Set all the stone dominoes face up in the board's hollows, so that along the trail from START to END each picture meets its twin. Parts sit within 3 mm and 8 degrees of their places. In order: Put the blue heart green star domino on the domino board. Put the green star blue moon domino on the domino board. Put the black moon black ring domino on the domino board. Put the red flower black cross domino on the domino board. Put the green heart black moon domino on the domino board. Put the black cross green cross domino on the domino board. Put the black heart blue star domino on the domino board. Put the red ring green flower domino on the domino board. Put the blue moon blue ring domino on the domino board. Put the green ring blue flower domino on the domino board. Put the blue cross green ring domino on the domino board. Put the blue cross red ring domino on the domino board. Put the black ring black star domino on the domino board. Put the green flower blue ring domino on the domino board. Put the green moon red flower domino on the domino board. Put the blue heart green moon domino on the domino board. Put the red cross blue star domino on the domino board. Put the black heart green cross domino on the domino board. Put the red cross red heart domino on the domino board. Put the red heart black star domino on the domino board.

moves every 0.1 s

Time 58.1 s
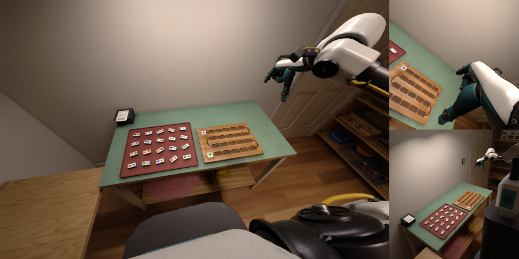C548 R572569365500600508479492597072t515488623i515606624m506544574r490540566l479539560e617548271

R499539517502505501500e492563516
R498540514502506501500e487555510
R497541511502506501500
R497541509501507501500
R497541506500507500500
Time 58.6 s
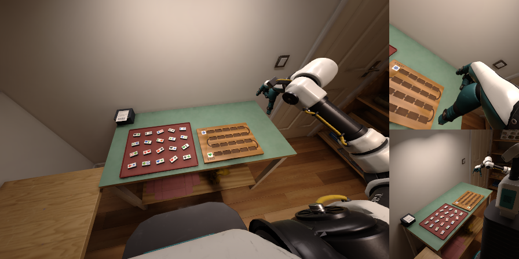C548 R572591372499599511490489599072t515488623i515606624m506544574r490540566l479539560e611577276

R495540503500507501500
R494539500500507500500
R494536498499507500500
R494534496499507501500
R494531495499507501500
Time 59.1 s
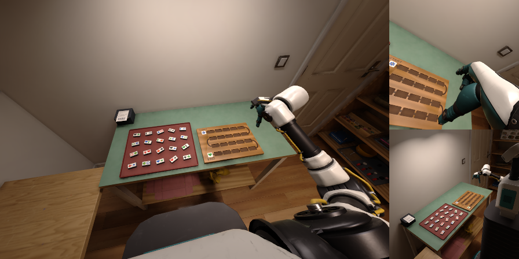C548 R571609372498599510501490599072t515488623i515606624m506544574r490540566l479539560e599599275

R494527493499507500500
R494524493498506500500
R495520494498505500500
R495517494499504500500
R496513495499503500500
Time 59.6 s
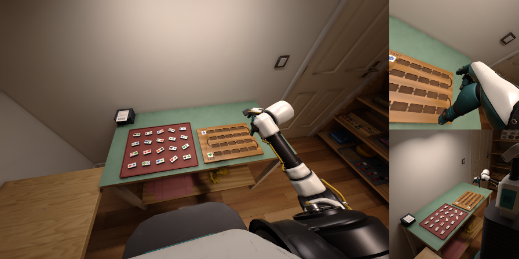C548 R568624369498600508512492599072t515488623i515606624m506544574r490540566l479539560e590611271

R496508496499502500500
R498504497
R498501498500501499500
hold
hold
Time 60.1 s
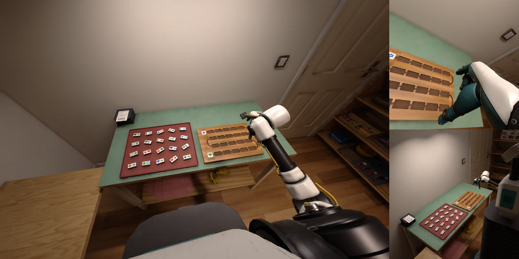C548 R568627367499600507515493599072t515488623i515606624m506544574r490540566l479539560e587614270

hold
hold
R498498500
R497497500
hold
hold
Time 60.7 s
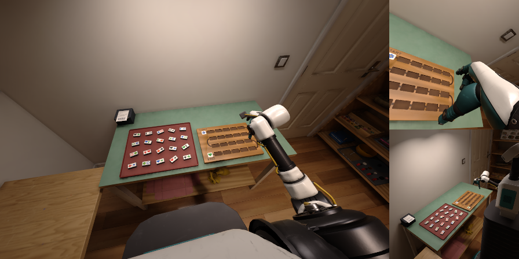C548 R567626368499600507515493599072t515488623i515606624m506544574r490540566l479539560e587614270

hold
R497508497499501500500t500508502i500493502
R495520493498503500500t500512501i500489501
R491537489497505500500t500512501i500487501
R489549486497507500500t500510498i500488495
R488555484497508500500t500509493i500488487
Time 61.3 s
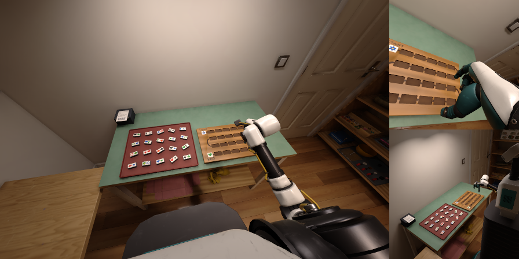C548 R565640364499600504521497598050t515502624i515590624m506544574r490540566l479539560e576622265

R489552484497507499500t500512485i500488483
R492540488497506499500t501510485i501490488
R495527493t501511489i501491495
R497512497499502500500t500505495i500497499
Ri501497499
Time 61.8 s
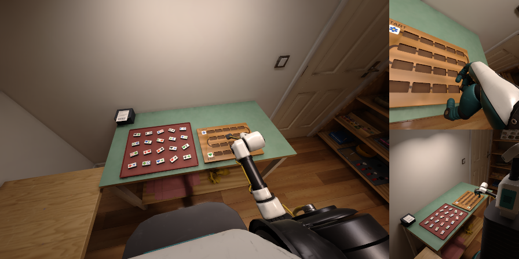C548 R562659358500600500530500596025t516519607i516573608m506544574r490540566l479539560e565629258

Rt500501499i500499499
Rt500503499i500496499m500500499r500500498l500500498
Rt501500500i500499500m500499500r500501500l501500500
Rt501502501m500500501 B500501503
Rt500501500i500499500m500500501 B499505512
Rt500502500i500501501 B498510525
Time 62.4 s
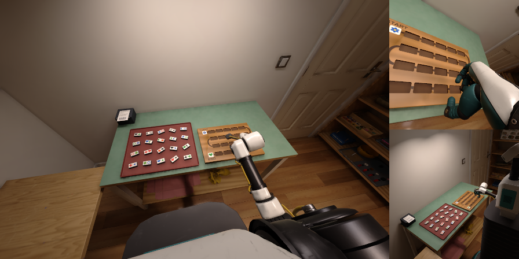C548 R561659358499600499530501595021t517521607i517571607m506544574r490541566l479539560e564629257

Rr500499500 B496516538
R497498499 B495521550
B493525560
B492528569
B491531575
